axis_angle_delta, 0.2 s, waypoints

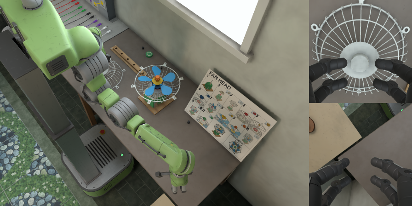R 121 -670 208, 0 1 -100, 56 83 1, 36, tips 19 -26 147, 18 26 146, -18 26 147, -18 -26 147. L 287 165 91, 0 0 -100, 100 9 0, 42, tips 18 29 131, 18 -28 130, -18 -29 131, -18 29 130. Base. Camera -165 -854 1350, 35 40 -84, 75 -66 0

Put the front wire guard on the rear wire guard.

right position: 0.0 0.0 -0.1; rotation: -0.40 0.91 -0.06 0.1; gripper: 3.6; thumb: 0.0 0.0 0.0; index: 0.0 0.0 0.0; middle: 0.0 0.0 0.0; ring: 0.0 0.1 0.0
left position: -0.1 0.0 -2.5; rotation: 0.11 -0.98 -0.14 0.2; gripper: 4.2; index: 0.0 0.0 0.0; middle: 0.0 0.0 0.0; ring: 0.0 0.0 0.0
base: 0.0 0.0 0.0
